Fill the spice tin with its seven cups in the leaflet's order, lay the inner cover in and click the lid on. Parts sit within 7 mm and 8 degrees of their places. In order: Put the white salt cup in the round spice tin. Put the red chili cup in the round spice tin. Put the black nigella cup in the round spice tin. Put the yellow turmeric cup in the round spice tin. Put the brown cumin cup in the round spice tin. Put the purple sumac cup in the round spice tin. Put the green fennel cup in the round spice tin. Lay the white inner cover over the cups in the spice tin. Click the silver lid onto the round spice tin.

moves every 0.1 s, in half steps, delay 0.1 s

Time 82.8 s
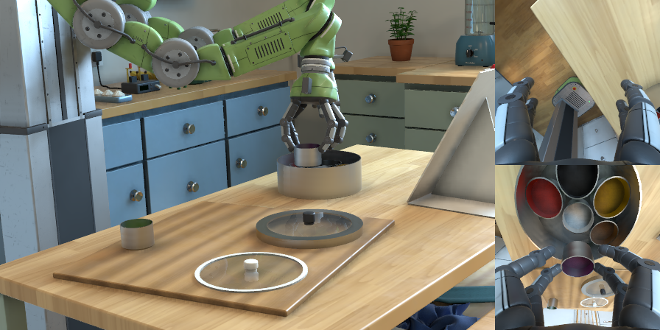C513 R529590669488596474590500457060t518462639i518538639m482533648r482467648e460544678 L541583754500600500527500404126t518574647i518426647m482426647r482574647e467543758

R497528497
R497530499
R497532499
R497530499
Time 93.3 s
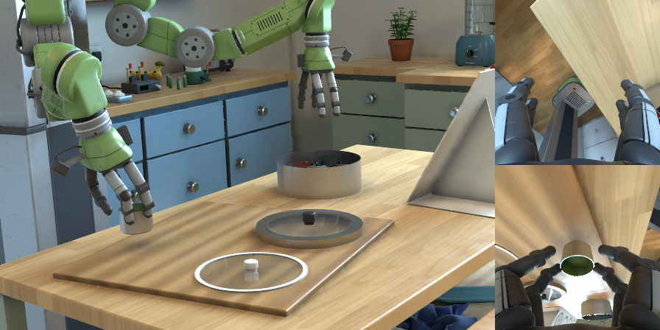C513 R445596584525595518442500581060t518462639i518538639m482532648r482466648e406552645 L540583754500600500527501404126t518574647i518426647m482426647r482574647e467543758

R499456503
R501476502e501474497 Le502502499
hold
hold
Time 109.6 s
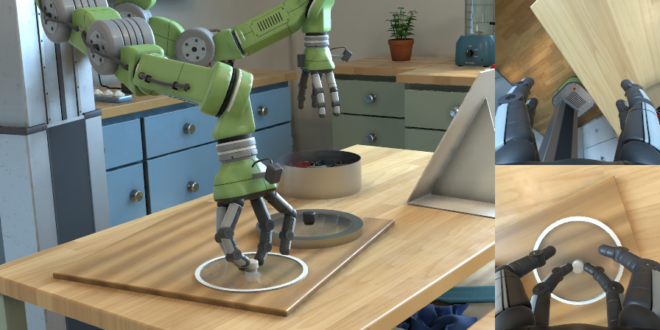C513 R499606544514597481422500438060t518462639i518538639m482517649r482485648e443530615 L540583754500600500527500404126t518574647i518426647m482426647r482574647e467543758

R497460503
R498436501
R498426501
R499434503
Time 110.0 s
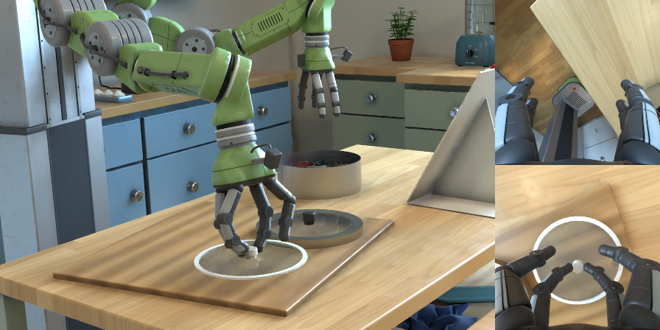C513 R499598544515597481422500437060t518462639i518538639m482517649r482485648e442530617 L540583754500600500527501404126t518574647i518426647m482426647r482574647e467543758

R497454503
R499476503
R499490503
hold
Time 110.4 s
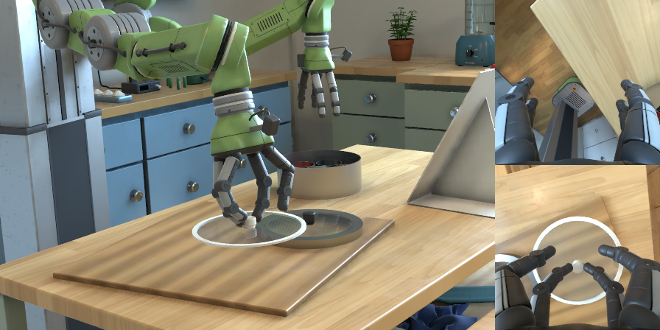C513 R499588544515597481422500438060t518462639i518538639m482517649r482485648e441528617 L540583754500600500527500404126t518574647i518426647m482426647r482574647e467543758

hold
R502498519
R507496541
R513496566
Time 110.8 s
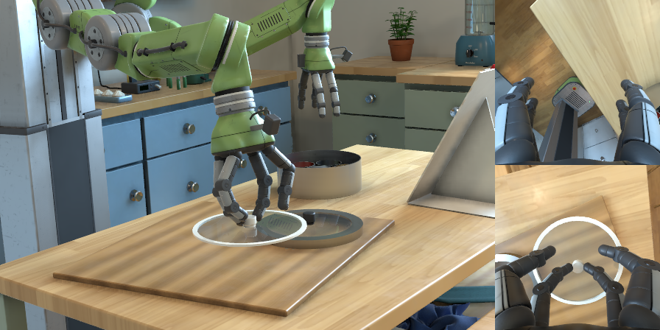C513 R499588545515597481422500438060t518462639i518538639m482517649r482485648e441528618 L540583754500600500527501404126t518574647i518426647m482426647r482574647e467543758

R520494587
R523496599500498500500
R523496603
R524496605
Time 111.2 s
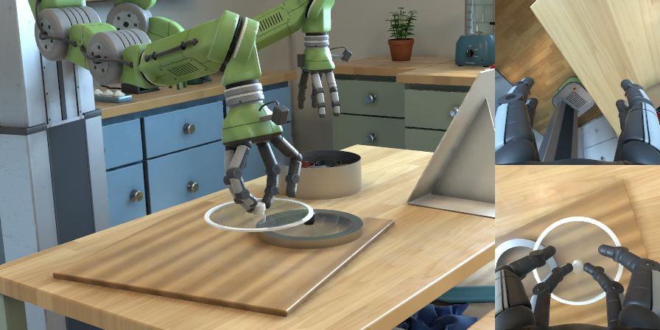C513 R503587562515597481422500437060t518462639i518538639m482517649r482485648e440536629 L540583754500600500527501404126t518574647i518426647m482426647r482574647e467543758

R526496604503498501500
R526496604
R524496605
R524496605500498500500
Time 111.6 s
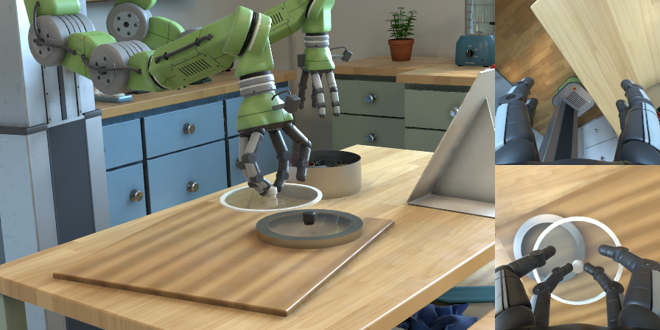C513 R508587582515597481423500436060t518462639i518538639m482517649r482485648e439542642 L540583754500600500527500404126t518574647i518426647m482426647r482574647e467543758

R524496605
R524496605
R526496604503498501500
R525496603
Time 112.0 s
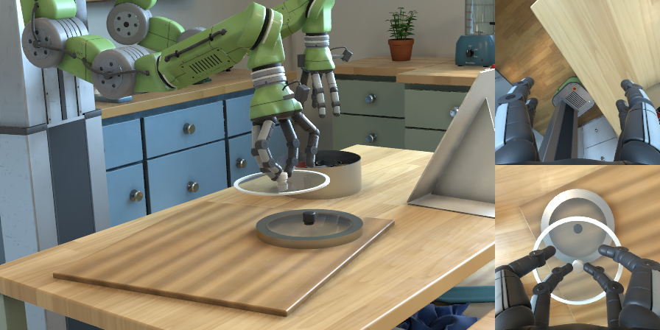C513 R514586608516597481423500436060t518462639i518538639m482517649r482485648e438545652 L540583754500600500527500404126t518574647i518426647m482426647r482574647e467543758

R523496603500498500500
R523496603500498500500
R523496603502498499500
R525494603502498499500
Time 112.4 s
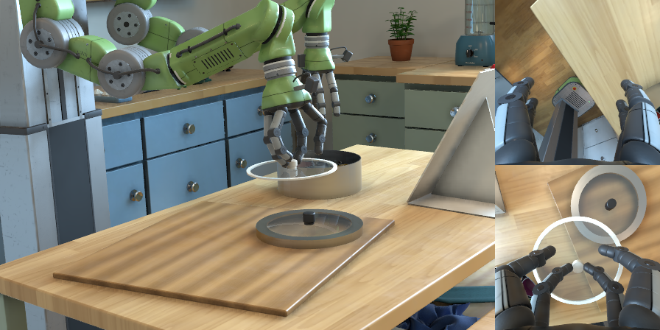C513 R520586630516597481424499435060t518462639i518538639m482517649r482485648e439546661 L541583754500600500527500404126t518574647i518426647m482426647r482574647e467543758

R525494603
R522496602
R522496600502498499500
R521496593
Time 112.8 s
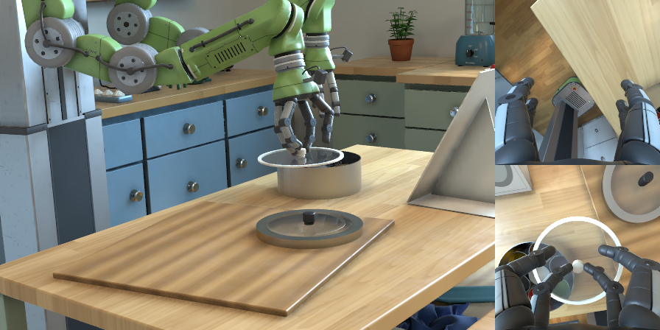C513 R526585653516597481425500434060t518462639i518538639m482517649r482485648e442545669 L540583754500600500527500404126t518574647i518426647m482426647r482574647e467543758

R518496586502498499500
R515498574
R511502561500498500500
R509506546
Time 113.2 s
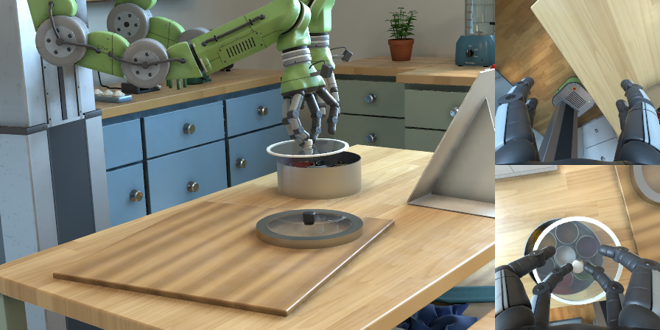C513 R531585672516597482426500433060t518462639i518538639m482517649r482485648e446543676 L541583755500600500527500404126t518574647i518426647m482426647r482574647e467543758

R505514533
R503514516
R498514505
R497510499
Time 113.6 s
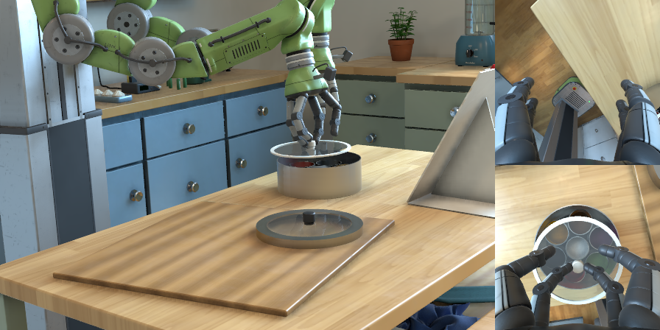C513 R533587679516597481426499433060t518462639i518538639m482517649r482485648e448543680 L541583754500600500527500404126t518574647i518426647m482426647r482574647e467543758

hold
R497498497
hold
hold
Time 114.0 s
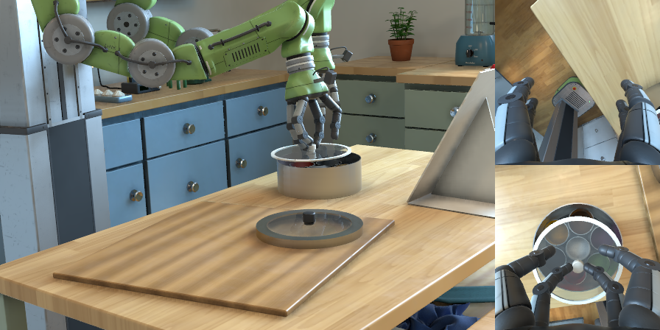C513 R533589679516597482426499433060t518462639i518538639m482517649r482485648e448544679 L541583754500600500527500404126t518574647i518426647m482426647r482574647e467543758

hold
hold
hold
R497498497
hold
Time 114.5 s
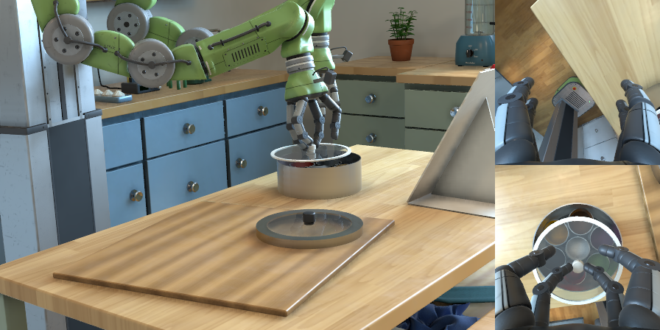C513 R533589679516597482426500433060t518462639i518538639m482517649r482485648e448544679 L541583754500600500527500404126t518574647i518426647m482426647r482574647e467543758

hold
hold
R514496483497500499500
R528496468494500496500
R520502476492500492500
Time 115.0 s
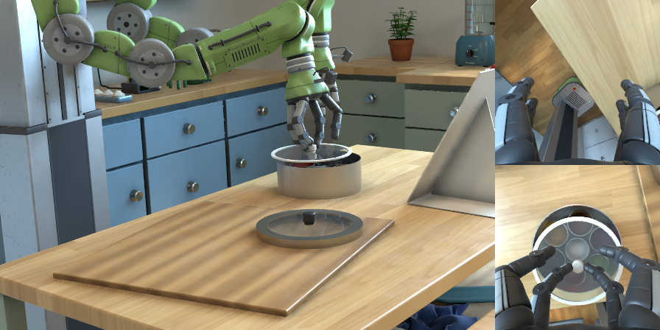C513 R534589678516597481426499433060t518462639i518538639m482517649r482485648e449543679 L540583754500600500527500404126t518574647i518426647m482426647r482574647e467543758

R503510492492498492500
R493508503
R490508507
R493506505501500502500
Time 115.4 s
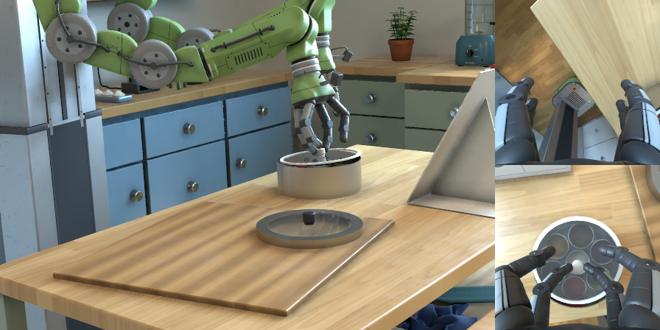C513 R537591675520595477427499432060t518462639i518538639m482517649r482485648e448544679 L541583754499600500527500404126t518574647i518426647m482426647r482574647e467543758

R494510502504502505500
R499512498507502506500
R500516496509500507500
R498514496507500506500
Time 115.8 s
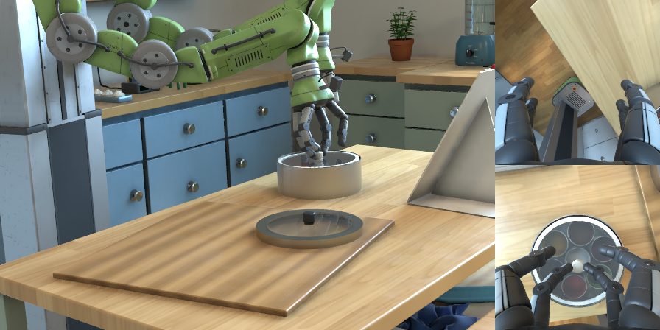C513 R536592676518596478426499433060t518462639i518538639m482517649r482485648e449544679 L540583755500600500527500404126t518574647i518426647m482426647r482574647e467543758

R497510497
R497508499
R497504499
hold
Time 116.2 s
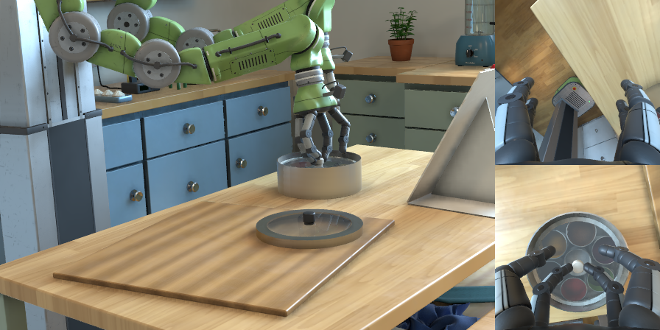C513 R536596675515597482426498433060t518462639i518538639m482517649r482485648e451544678 L541583754500600500527500404126t518574647i518426647m482426647r482574647e467543758

R497498499
hold
hold
Rm500508500r500492500
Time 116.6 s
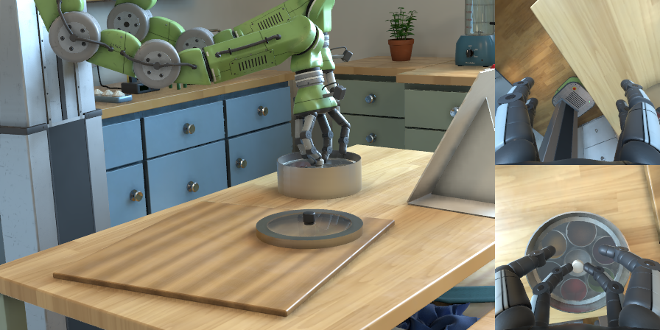C513 R536597675515597482426498433060t518462639i518538639m482517649r482485648e451544678 L541583754500600500527500404126t518574647i518426647m482426647r482574647e467543758

Rm500507500r500493500
Rm500506499r500494499
R497500499m500507499r500493499
Rm500504499r500495499
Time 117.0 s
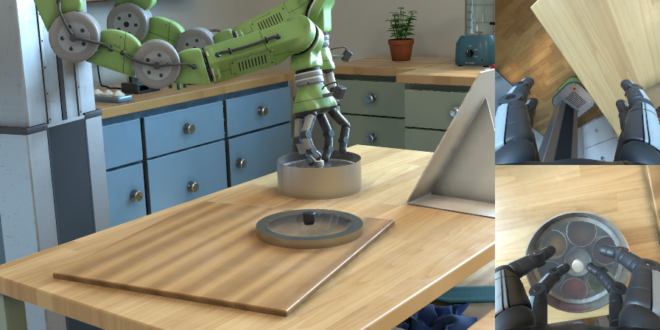C513 R536596675515597482426499433060t518462639i518538639m482523648r482479648e451544678 L540583754500600500527500404126t518574647i518426647m482426647r482574647e467543758

hold
hold
Rm500500499
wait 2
R497480499502500499500
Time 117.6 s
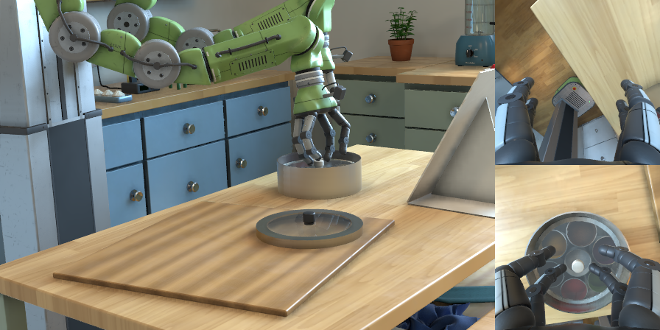C513 R536597675515597482426498433060t518462639i518538639m482526647r482474647e451544678 L541583754500600500527500404126t518574647i518426647m482426647r482574647e467543758

R496460495
R493448475502500499500
R488450448503500501500
R485466421503500503500
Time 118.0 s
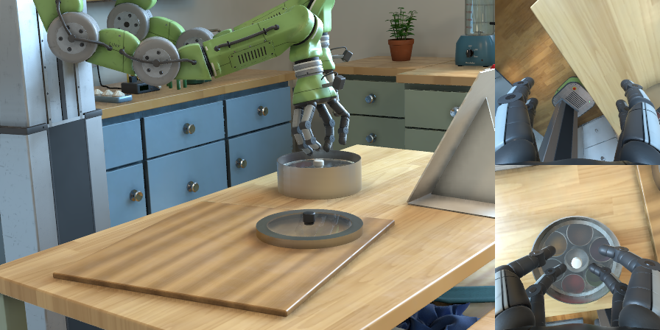C513 R536590673515597483426500432060t518462639i518538639m482526647r482474647e451542677 L541583755499600500527500404126t518574647i518426647m482426647r482574647e467543758

R482488403504500505500
R481502397505500507500
R482504394504500505500
R482504394504500505500
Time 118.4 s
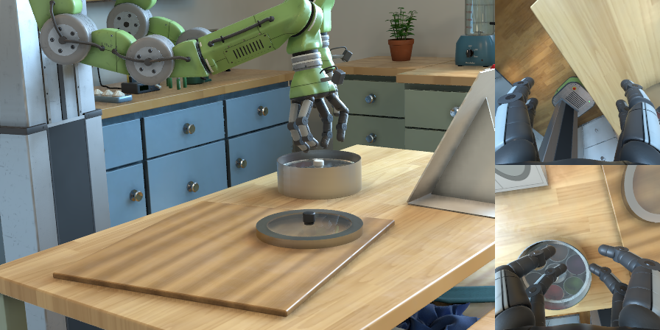C513 R533586657513598485426500432060t518462639i518538639m482526647r482474647e450541668 L540583754500600500527500404126t518574647i518426647m482426647r482574647e467543758

R483504396504500505500
R481504397504500505500
R481504395504500505500
R481504395504500505500
